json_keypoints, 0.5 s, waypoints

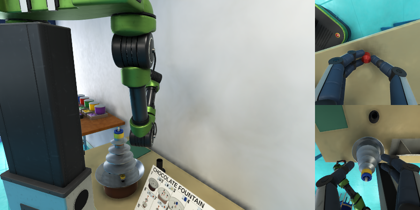R 463 -84 470, -7 9 -99, -46 -89 -5, 60, tips 0 -39 145, 12 38 147, -12 38 147. L 382 347 30, 0 0 -100, 81 59 0, 12, tips 0 14 145, 12 -15 146, -12 -15 147. Base. Camera -475 -473 810, 92 28 -28, 29 -96 2
{"right": {"points": [471.6, -95.8, 589.0, 481.9, -49.0, 471.9, 444.9, -119.9, 467.7], "thumb": [0.0, -39.0, 145.1], "index": [11.5, 38.1, 146.6], "middle": [-11.5, 38.3, 146.6]}, "left": {"points": [381.7, 346.8, 150.0, 394.9, 356.3, 30.0, 369.0, 337.4, 30.0], "thumb": [0.0, 14.4, 144.8], "index": [11.5, -14.8, 146.2], "middle": [-11.5, -14.7, 146.8]}, "base": [0.0, 0.0, 0.000]}

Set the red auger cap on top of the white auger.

{"right": {"points": [471.4, -95.9, 589.0, 481.8, -49.1, 472.0, 444.8, -120.0, 467.7], "thumb": [0.0, -39.3, 145.1], "index": [11.5, 38.4, 146.7], "middle": [-11.5, 37.8, 146.7]}, "left": {"points": [382.3, 347.0, 159.4, 390.7, 352.9, 39.4, 374.6, 341.1, 39.4], "thumb": [0.0, 7.0, 141.9], "index": [11.5, -8.7, 144.1], "middle": [-11.5, -7.4, 144.2]}}
